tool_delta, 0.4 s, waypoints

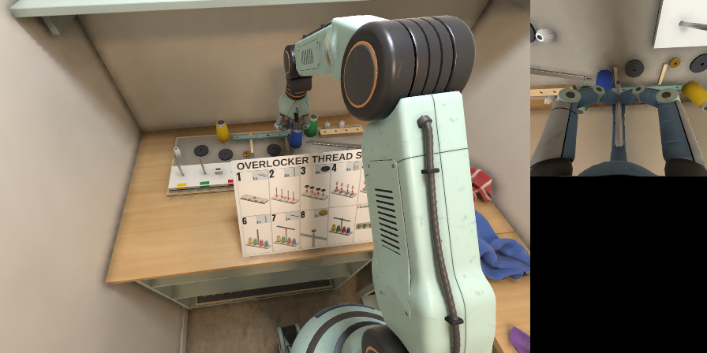R 83 549 600, -2 99 15, -89 -9 45, 2, tips 0 -10 132, 9 5 132, -6 4 131. Base. Camera 707, 0 81 59, 100 0 0

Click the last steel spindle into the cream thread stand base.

R608588474501508476498t500505497i492493493m506497495 B500500500
